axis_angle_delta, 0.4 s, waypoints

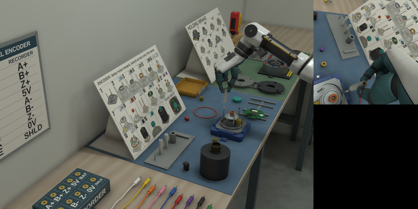R 528 -449 173, 0 0 -100, 78 63 0, 1, tips 15 34 124, 16 55 125, 7 45 63, -10 42 56, -22 42 51. Base. Camera 150 844 797, 40 -79 -46, -89 -46 0

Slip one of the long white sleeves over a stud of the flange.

position: -0.2 -0.6 -0.9; rotation: -0.50 0.83 -0.26 0.1; gripper: 0.0; thumb: 0.1 0.7 -0.3; index: 0.1 -0.8 -0.2; middle: 0.0 -0.1 0.0; ring: 0.0 0.0 0.0; little: 0.1 -0.1 0.0
base: 0.0 0.0 0.0
